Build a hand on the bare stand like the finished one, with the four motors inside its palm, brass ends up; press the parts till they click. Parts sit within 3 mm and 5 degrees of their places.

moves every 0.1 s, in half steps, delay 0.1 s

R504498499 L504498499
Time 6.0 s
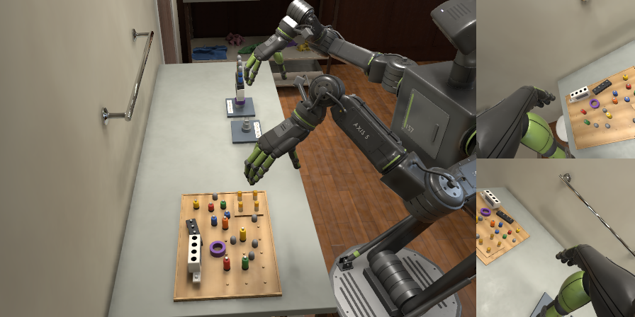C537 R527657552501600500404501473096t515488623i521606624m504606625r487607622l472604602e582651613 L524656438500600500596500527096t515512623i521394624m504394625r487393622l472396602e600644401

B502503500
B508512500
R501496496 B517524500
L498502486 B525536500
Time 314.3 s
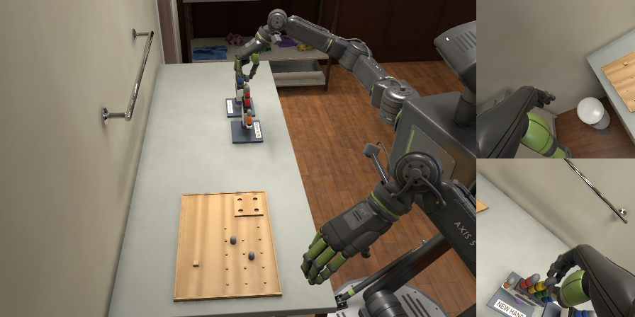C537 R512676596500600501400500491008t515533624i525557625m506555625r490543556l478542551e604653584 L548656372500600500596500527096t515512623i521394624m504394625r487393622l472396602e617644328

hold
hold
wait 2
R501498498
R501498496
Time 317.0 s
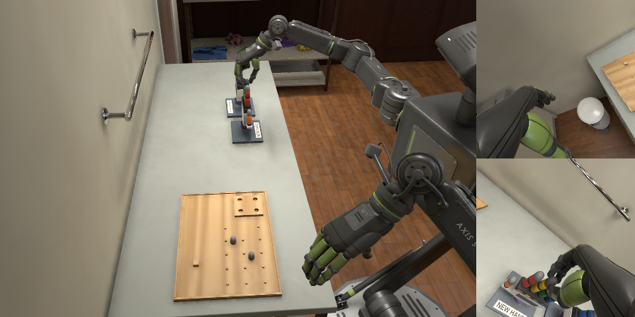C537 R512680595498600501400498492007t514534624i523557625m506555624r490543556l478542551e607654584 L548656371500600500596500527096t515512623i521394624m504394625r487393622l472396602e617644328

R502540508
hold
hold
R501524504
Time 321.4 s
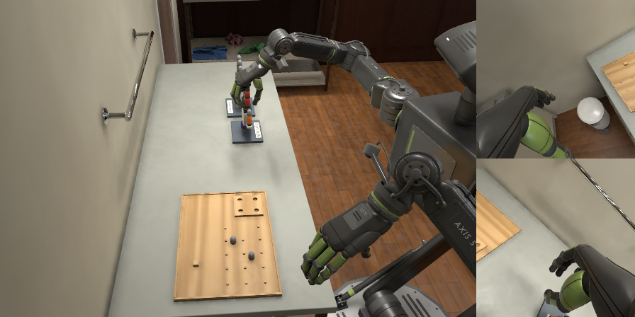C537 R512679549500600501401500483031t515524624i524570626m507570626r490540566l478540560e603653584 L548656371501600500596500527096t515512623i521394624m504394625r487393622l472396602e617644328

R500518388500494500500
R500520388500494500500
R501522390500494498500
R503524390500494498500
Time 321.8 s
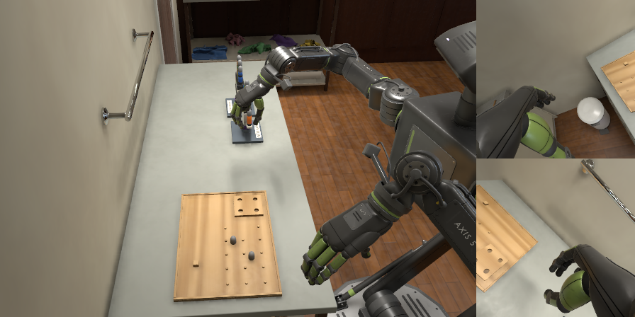C537 R512683526500600501402501478031t515524624i524570626m507570626r490540566l478540560e592653581 L548656371500600500596500527096t515512623i521394624m504394625r487393622l472396602e617644328

R503524390498492500500e432502470 Le502500500
R501526392498492500500
R501524392500494500500
R503530392500494500500
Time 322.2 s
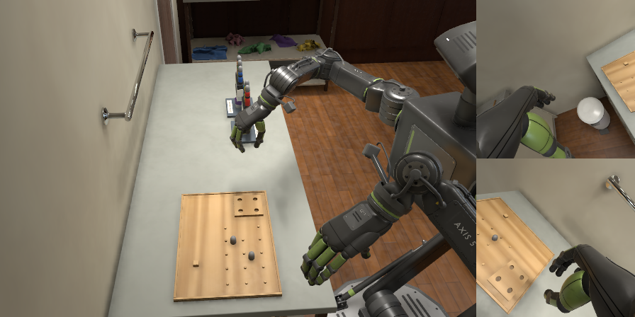C537 R512689503501600501404501473031t515524624i524570626m507570626r490540566l478540560e578654574 L548656371501600500596500527096t515512623i521394624m504394625r487393622l472396602e617644328

R501530392500494500500
R502532394500494500500
R502534394500494500500e430512427
R502536396500494500500
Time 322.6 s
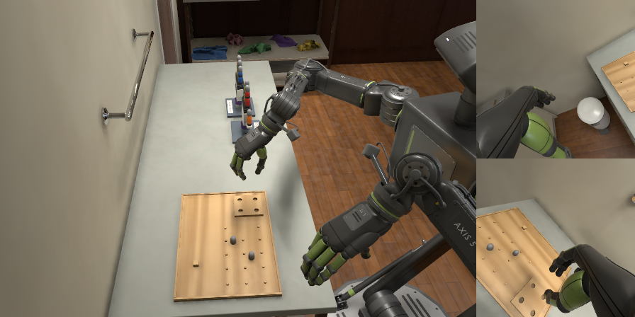C537 R512698477502600501405502469031t515524624i524570626m507570626r490540566l478540560e557658557 L548656371500600500596500527096t515512623i521394624m504394625r487393622l472396602e617644328

R500538397498494500500
R501542399498494500500
R502548402500494500500
R502550404500494500500
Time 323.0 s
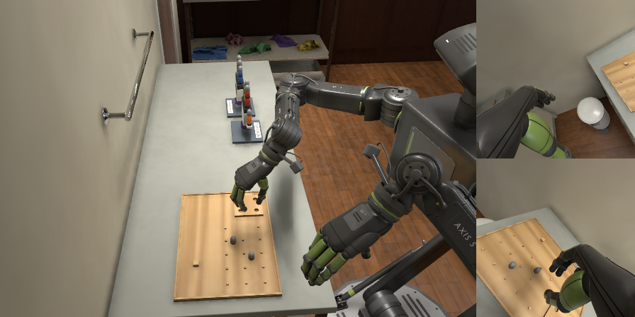C537 R512706457502600501406502465031t515524624i524570626m507570626r490540566l478540560e548662544 L548656371500600500596500527096t515512623i521394624m504394625r487393622l472396602e617644328

R501560415498494500500e474528424
R501564430
R502558458499498502500
R502550483
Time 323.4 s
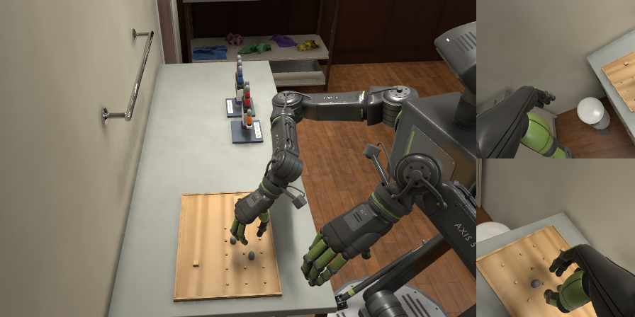C537 R513719440502600501408502462031t515524624i524570626m507570626r490540566l478540560e543668527 L548656371500600500596500527096t515512623i521394624m504394625r487393622l472396602e617644328

R501526498
R500506502500500500500
hold
hold
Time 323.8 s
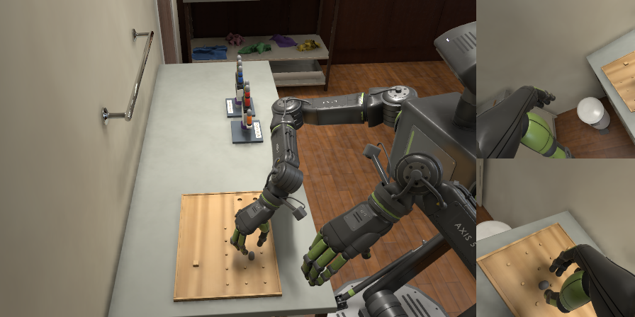C537 R513724439502600501408502461031t515524624i524570626m507570626r490540566l478540560e543672525 L548656371500600500596500527096t515512623i521394624m504394625r487393622l472396602e617644328

hold
hold
R501498504
R501498506
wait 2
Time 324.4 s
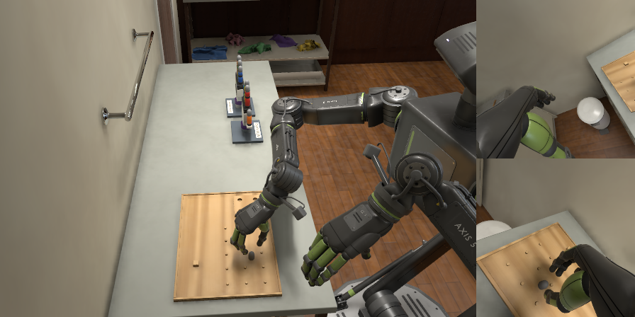C537 R513724439502600501408502461031t515524624i524570626m507570626r490540566l478540560e543672525 L548656371500600500596500527096t515512623i521394624m504394625r487393622l472396602e617644328

hold
R499510502
R497520503
R499528502
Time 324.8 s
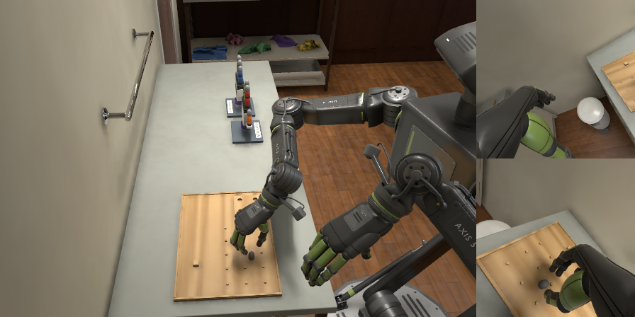C537 R512726439502600501408502462031t515524624i524570626m507570626r490540566l478540560e543673525 L548656371500600500596500527096t515512623i521394624m504394625r487393622l472396602e617644328

R500528502
R502526501
R502520501
R500512502
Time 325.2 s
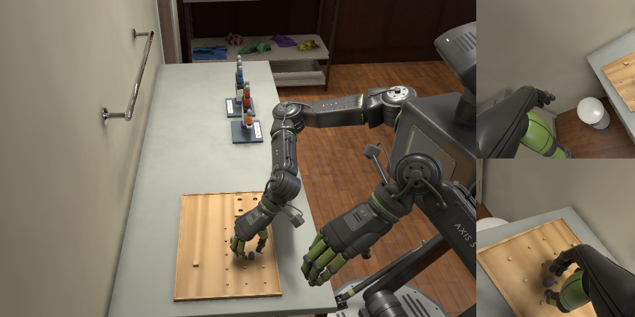C537 R512732439502600501408502461031t515524624i524570626m507570626r490540566l478540560e544675525 L548656371500600500596500527096t515512623i521394624m504394625r487393622l472396602e617644328

R500506502
hold
hold
R502498501t500505500i500494500m500494500
hold
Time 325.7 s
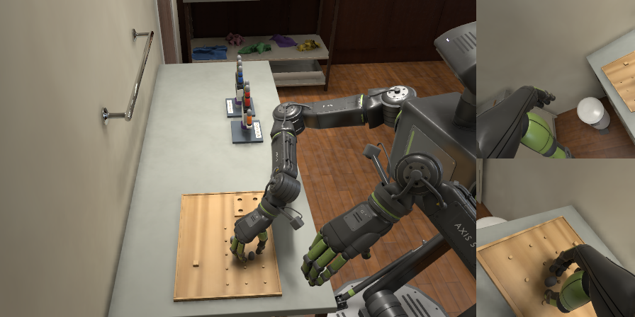C537 R512733439502600501408502461030t515524624i524570626m507570626r490540566l478540560e544677525 L548656371500600500596500527096t515512623i521394624m504394625r487393622l472396602e617644328

Ri500494499m500494499
Rt500504500i500494499m500494499
Rt500504500i500495500m500494500
hold
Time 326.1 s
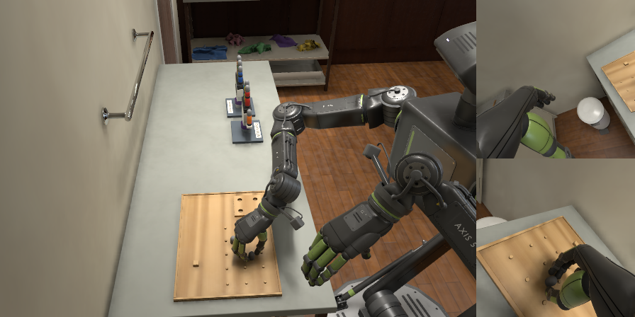C537 R512733439502600501408502461018t515529624i524563625m507563625r490540566l478540560e544677525 L548656371500600500596500527096t515512623i521394624m504394625r487393622l472396602e617644328

Rt500504500i500496500m500495500
Rt500499500i499500500m500494500
Rm500494500
Rt501505499i499497499m500498499
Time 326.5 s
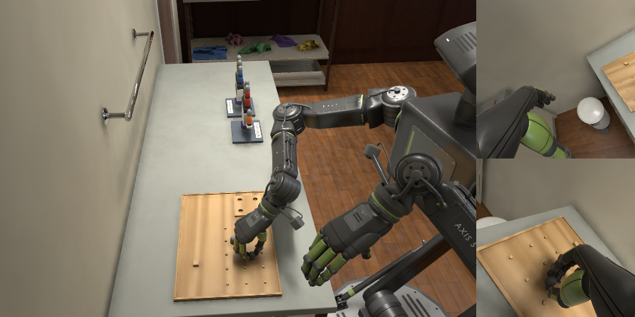C537 R512733439502600501408502461012t514531625i524559626m507557626r490540566l478540560e544677525 L548656371500600500596500527096t515512623i521394624m504394625r487393622l472396602e617644328

Rt502515496i499493498m499497497r500501498l501500498
Rt501516496r500500497
Rt501516495i499492497m499496497l501500497
Ri499490497m500496498r500500497
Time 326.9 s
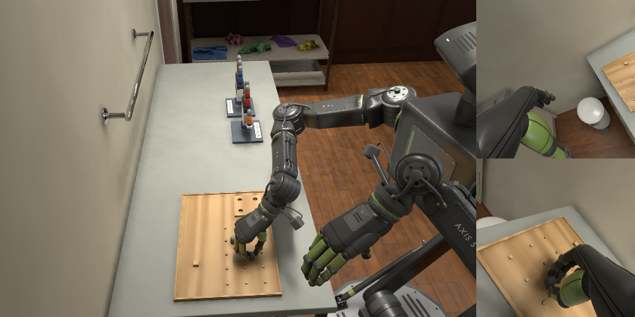C537 R512733439502600501408502461009t515533624i524559626m506555625r490541564l479540558e544677525 L548656371500600500596500527096t515512623i521394624m504394625r487393622l472396602e617644328

Rt502515495m500495498r500500497l500500498
Ri498489496l500500498
Rt503515495r500500497l500500498
Rt503516495m500494498l500501498
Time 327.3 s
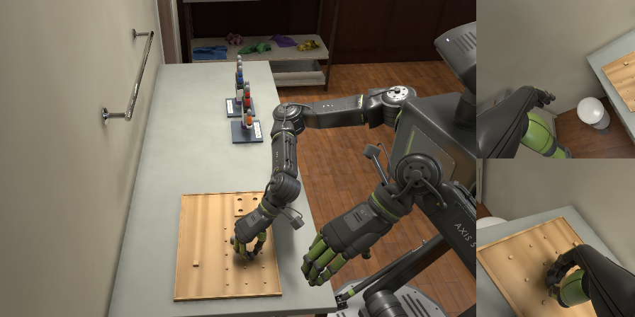C537 R512733439501600501408502461008t514534624i525559626m506555624r490540561l479540556e544677525 L548656371500600500596500527096t515512623i521394624m504394625r487393622l472396602e617644328

Ri497489496r500501497l500501498
Rt503517494l500501498
R502500500r500501498l500501498
Rt503518494i497488496l500501498
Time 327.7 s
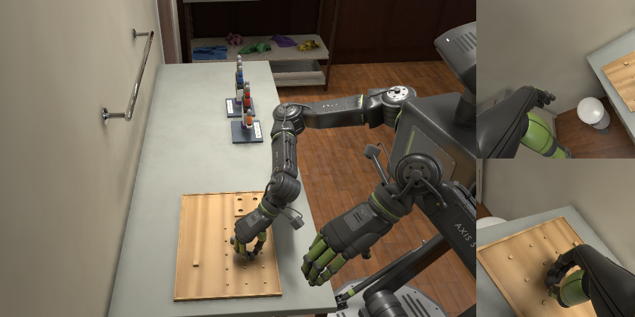C537 R512733439502600501408502461008t514534624i524559626m506554625r490541558l478541553e544677525 L548656371500600500596500527096t515512623i521394624m504394625r487393622l472396602e617644328

Rr500501499
Rt504520493i497487495m499494497
Ri498486495r499501499
R503492503r499501499
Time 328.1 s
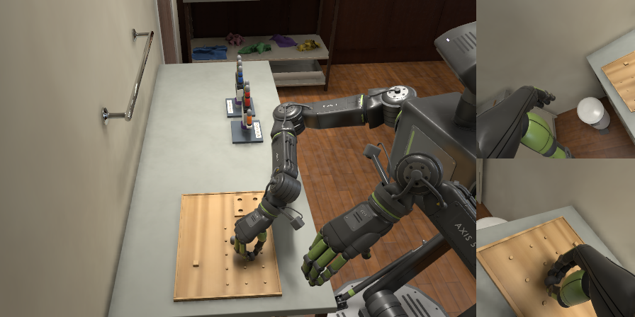C537 R512733439501600501408502461007t515534624i523559626m506554625r490542557l478542551e544677525 L548656371500600500596500527096t515512623i521394624m504394625r487393622l472396602e617644328

R501476504
R500454515i496485494m500496498e497474513
R501438535500502500500e500462533
R503430559500504502500e508456554
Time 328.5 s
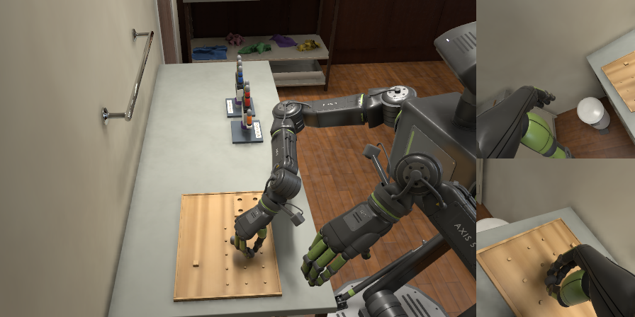C537 R512729440502600501408502461006t514535624i525560626m505552624r490542556l478542551e544674526 L548656371501600500596499527096t515512623i521394624m504394625r487393622l472396602e617644328

R503430578500504500500
R502432590500504500500m500498499r500501500
R502436597500506500500
R502442597500506500500
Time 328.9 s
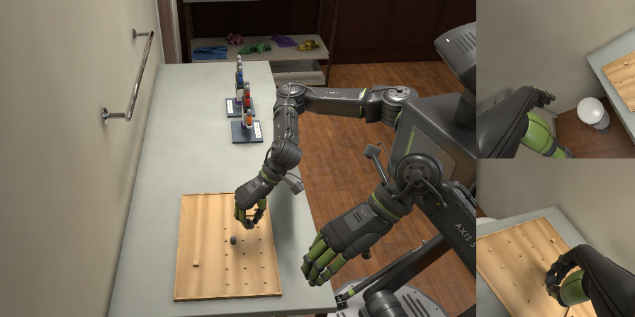C537 R512714456501600501407501464006t515535624i523560626m505552624r490543556l478542551e547666541 L548656371500600500596500527096t515512623i521394624m504394625r487393622l472396602e617644328

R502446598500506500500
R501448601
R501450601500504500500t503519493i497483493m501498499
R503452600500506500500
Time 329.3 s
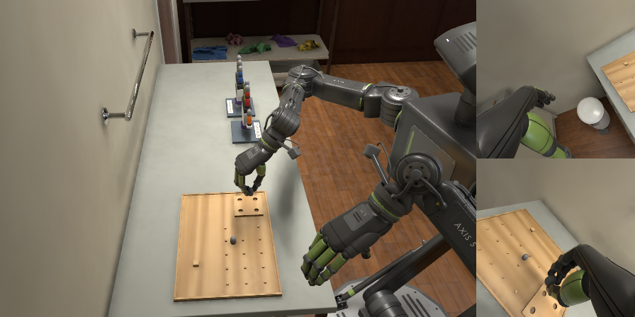C537 R512703477501600501405501468006t515535624i523560626m505552624r490543556l478542551e558660558 L548656371500600500596499527096t515512623i521394624m504394625r487393622l472396602e617644328

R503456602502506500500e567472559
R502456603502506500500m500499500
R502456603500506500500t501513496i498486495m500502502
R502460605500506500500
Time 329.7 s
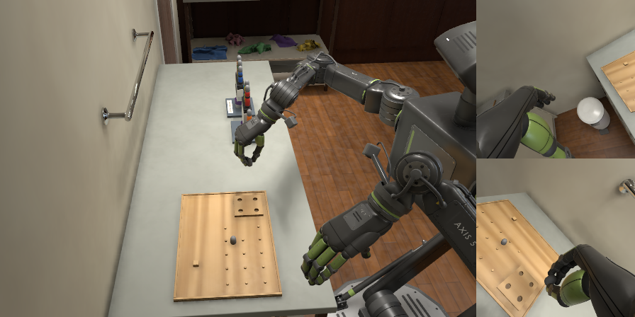C537 R512693499500600501404501472006t515535624i523560626m506552624r490543556l478542551e573655571 L548656371500600500596500527096t515512623i521394624m504394625r487393622l472396602e617644328

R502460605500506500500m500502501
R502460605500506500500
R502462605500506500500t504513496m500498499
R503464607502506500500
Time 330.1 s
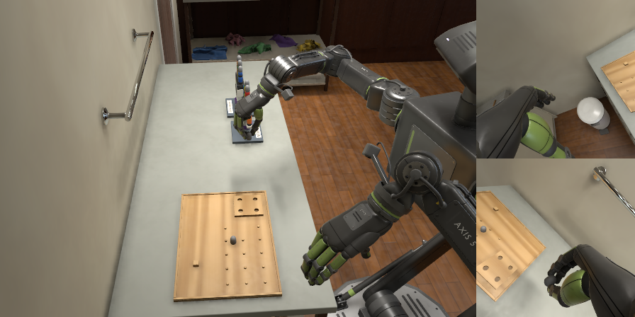C537 R512685521500600500403500476007t512535624i524559626m506555626r490543556l478542551e588654579 L548656371501600500596499527096t515512623i521394624m504394625r487393622l472396602e617644328

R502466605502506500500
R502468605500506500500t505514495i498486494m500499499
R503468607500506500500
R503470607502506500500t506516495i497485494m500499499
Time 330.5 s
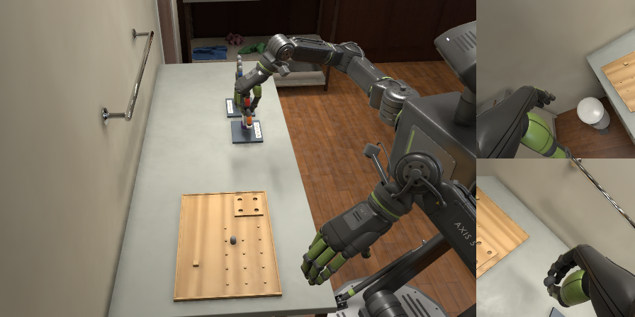C537 R512678544501600500402501480006t513535624i524559626m506553625r490543556l478542551e599653583 L548656371501600500596500527096t515512623i521394624m504394625r487393622l472396602e617644328

R503472607502506500500t506518494i496484494m500498499
R503476607500506502500t507519493i496483493
R503478609500508502500e505504503
R503482609500508500500t507518493e496506499
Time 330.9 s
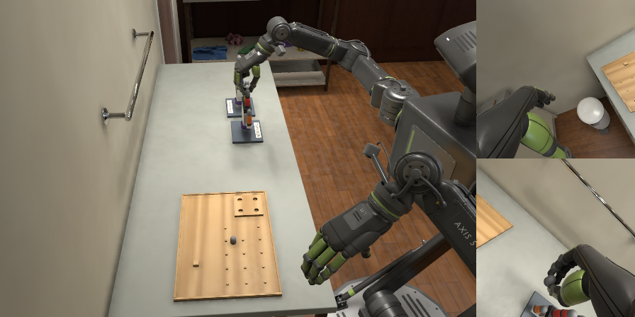C537 R512672571500600500401500485005t513536624i524560626m506552624r490543556l478542551e604653584 L548656371500600500596500527096t515512623i521394624m504394625r487393622l472396602e617644328

R503488607502506500500e487502499
R502500603502506500500
R502514598502506501500
R503528576
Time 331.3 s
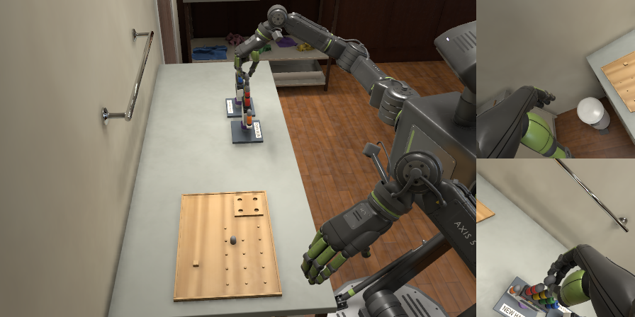C537 R512670591501600500401501490004t513536623i524560626m506552624r490543556l478542551e602653584 L548656372500600500596500527096t515512623i521394624m504394625r487393622l472396602e617644328

R502538539500502500500
R501532512500502500500
R500514502m500501500
hold
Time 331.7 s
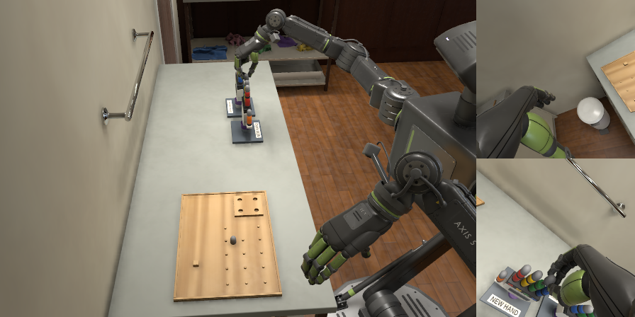C537 R512678602500600500400500492004t513536623i524560626m506551624r490543556l478542551e602653584 L548656372500600500596500527096t515512623i521394624m504394625r487393622l472396602e617644328

hold
Rt508517494
hold
hold
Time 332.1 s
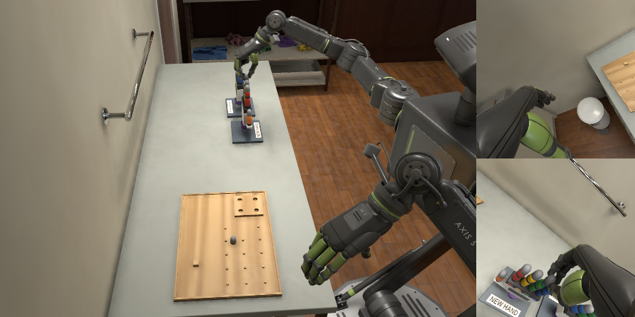C537 R512678602500600500400500492005t513536623i524560626m506553624r490543556l478542551e603653584 L548656371500600500596500527096t515512623i521394624m504394625r487393622l472396602e617644328

R501496496
hold
R501496496
hold
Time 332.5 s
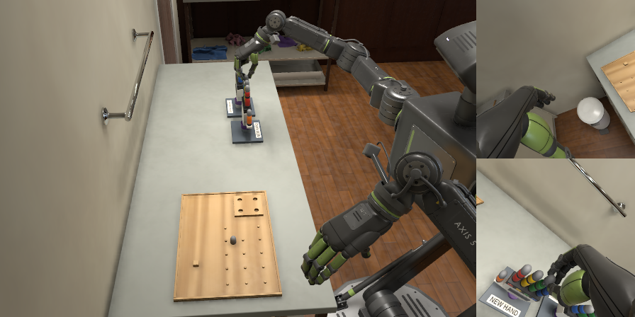C537 R511678602500600500400500492005t514536624i524560626m506553624r490543556l478542551e603653584 L548656371500600500596500527096t515512623i521394624m504394625r487393622l472396602e617644328

hold
R502502500
R502508501
R502510501
